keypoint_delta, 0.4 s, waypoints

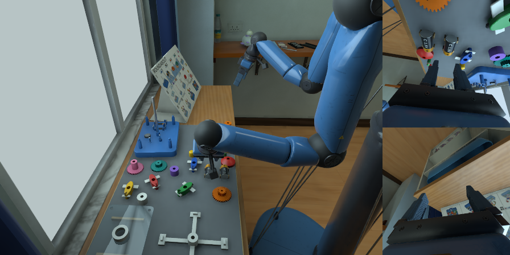R 239 507 1207, -30 94 16, -47 0 -88, 94. L 40 552 644, 5 82 57, -100 0 9, 38. Base. Camera 1502, -2 55 83, 100 4 0

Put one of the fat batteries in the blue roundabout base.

R500500500 L499544489498500501498499502 B500500500
